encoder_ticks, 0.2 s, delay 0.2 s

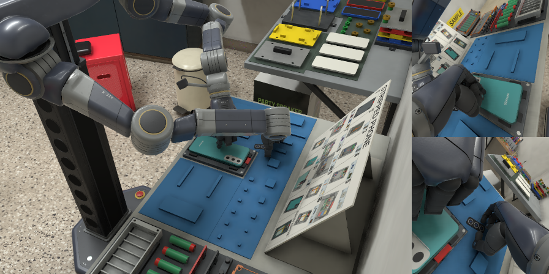R joints -11 70 -73 26 105 -71 -83, 536 123 -4, -1 3 -100, -32 95 3, 12, tips 17 28 106, 18 66 108, 7 43 74, -10 40 66, -21 39 60. L joints 52 60 -100 112 49 -52 22, 420 42 35, 0 -12 -99, -71 70 -8, 0, tips 21 -44 81, 18 -46 124, 6 -44 74, -10 -40 66, -22 -39 60. Torso joints 586. Base. Camera 798 -706 834, -36 64 -67, 89 46 -5
1925,2847,1220,2347,3244,1244,1107,12,17,28,106,18,66,108,7,43,74,-10,40,66,-21,39,60,2643,2728,906,3324,2605,1462,2295,0,21,-44,81,18,-46,124,6,-44,74,-10,-40,66,-22,-39,60,586,0,0,2048

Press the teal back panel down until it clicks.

1923,2848,1220,2342,3245,1242,1105,12,18,28,106,18,66,108,7,43,75,-10,41,66,-21,39,60,2644,2718,886,3307,2595,1464,2288,0,21,-44,81,17,-51,125,6,-43,75,-10,-41,66,-22,-38,60,584,0,0,2048
